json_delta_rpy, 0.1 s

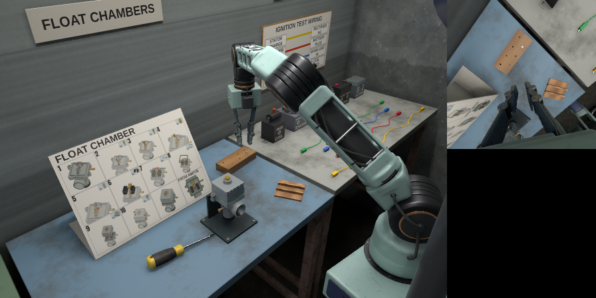R 587 18 162, -1 0 -100, -41 -91 1, 21. Base. Camera -198 622 719, 71 -47 -52, -56 -82 -3

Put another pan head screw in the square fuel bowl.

{"arm": {"position": {"x": 18.8, "y": -15.3, "z": -9.3}, "rotation": {"roll": 0.1, "pitch": 0.1, "yaw": 7.6}}}
